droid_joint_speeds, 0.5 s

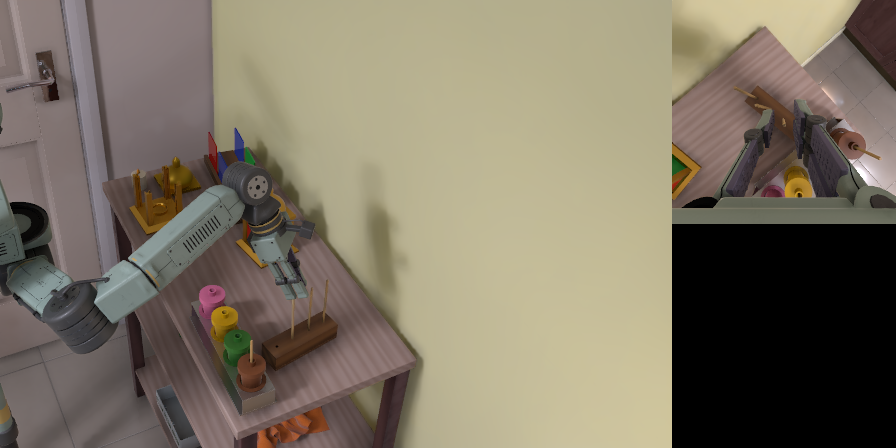R joints 88 111 -66 96 -86 96 54, 674 -334 196, 31 -28 -91, -67 -75 0, 23. Torso joints 575. Base. Camera 117 -1295 1288, 42 64 -64, 87 -49 8

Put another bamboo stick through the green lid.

[0.06, -0.10, -0.01, 0.17, -0.10, -0.08, 0.08, 0.87, -0.001, 0.000, 0.000, 0.000]
